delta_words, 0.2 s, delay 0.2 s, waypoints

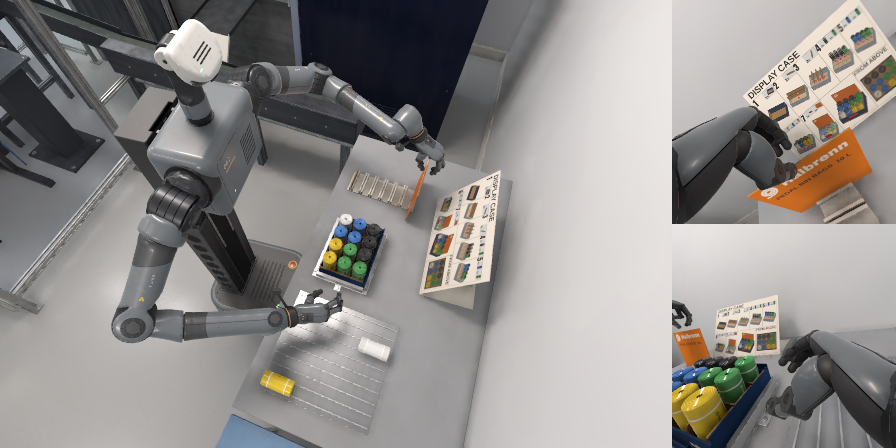R -2 1168 371, 44 57 69, 90 -26 -36, 51, tips 17 13 124, 27 80 125, 6 80 124, -13 40 67. L 347 1054 803, 6 100 -3, -93 7 36, 20, tips 17 -29 123, 25 -65 124, 6 -65 124, -13 -40 66. Base. Camera 1275, 2 88 48, 100 -2 0

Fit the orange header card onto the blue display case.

R right 0 cw 1 open 1t500499500i500500500m500500500r500500499 L right 1 down 18 away 1 cw 1 tipright 1t500500500i500500500m500500500r500500500 B500500500
